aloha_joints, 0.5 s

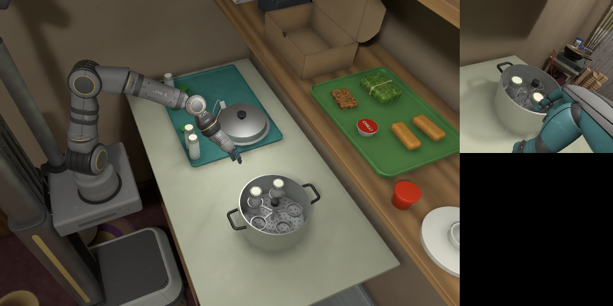R joints -53 17 -67 112 -24 35 95, 504 -138 1000, 33 5 -94, 17 -99 1, 35, tips 13 6 104, 13 72 105, 6 36 62. Torso joints 518. Base. Camera 192 -879 1952, 24 60 -76, 93 -38 -1
[-0.925, 0.299, -1.174, 1.947, -0.426, 0.604, 1.650, 0.44, 0.013, 0.006, 0.104, 0.013, 0.072, 0.105, 0.006, 0.036, 0.062, 0.518, 0.000, 0.000, 0.000]

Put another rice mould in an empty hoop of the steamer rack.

[-1.414, -0.224, -1.155, 2.182, -1.063, 0.942, 2.109, 0.44, 0.013, 0.006, 0.104, 0.013, 0.072, 0.105, 0.006, 0.037, 0.062, 0.518, 0.000, 0.000, 0.000]
